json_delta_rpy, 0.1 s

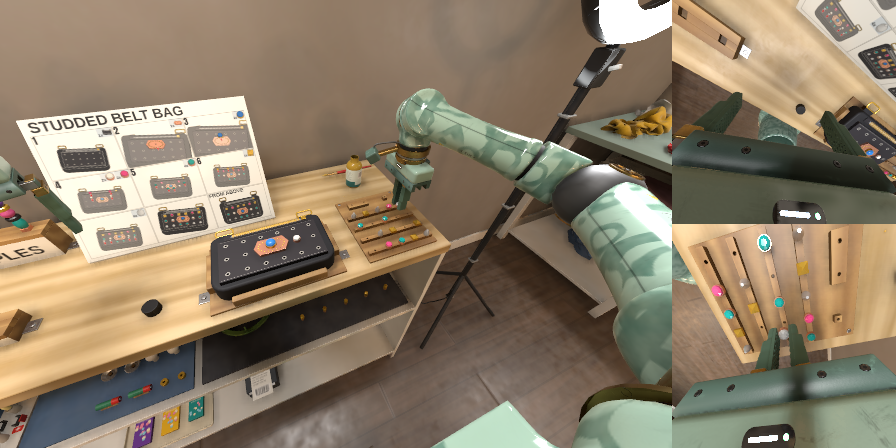R 556 -347 907, 0 1 -100, 100 0 0, 14. L 563 308 1021, 0 0 -100, 35 -94 0, 110. Base. Camera 184 -30 1281, 67 -27 -70, -37 -93 0

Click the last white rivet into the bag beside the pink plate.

{"right": {"position": {"x": -1.0, "y": 13.0, "z": 17.0}, "grip": 0.07}}
